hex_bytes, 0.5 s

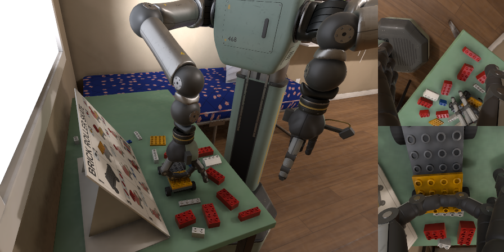R -4 491 516, -3 100 -1, 94 3 34, 0, tips 0 -8 125, 23 78 145, 0 4 127, -23 78 145. L 294 361 468, 0 100 1, -62 0 -78, 126, tips 0 76 145, 23 -74 147, 0 -74 147, -23 -74 147. Base. Camera 530, 3 50 86, 100 -5 0

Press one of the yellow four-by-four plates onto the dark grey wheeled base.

7E579E70D800800800FFF8008008008008008008008008008008008007FF7FC7FF800800800000800800800800800800800800800800800800800800800
